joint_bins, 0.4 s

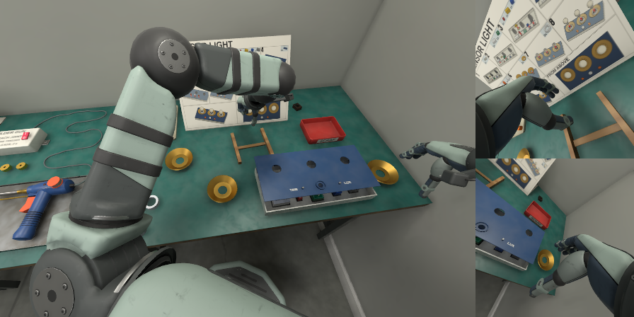R joints 164 -12 -34 122 -43 -12 -16, 472 -252 191, 0 -1 -100, 97 23 0, 81, tips 13 -10 103, 18 89 104, 3 90 105, -11 90 102. L joints 125 5 43 79 70 -8 22, 604 180 97, 0 -1 -100, -69 -73 0, 50, tips 13 -8 104, 20 -71 105, 5 -71 105, -8 -34 56. Torso joints 623. Base. Head 22 54. Camera 129 31 546, 54 22 -81, 37 -93 0

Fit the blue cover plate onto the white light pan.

125 128 130 124 129 128 131 255 128 128 128 128 128 128 128 128 128 128 128 128 125 127 126 122 126 127 125 159 128 128 128 128 128 128 128 128 128 128 128 128 128 127 127 128 128 128
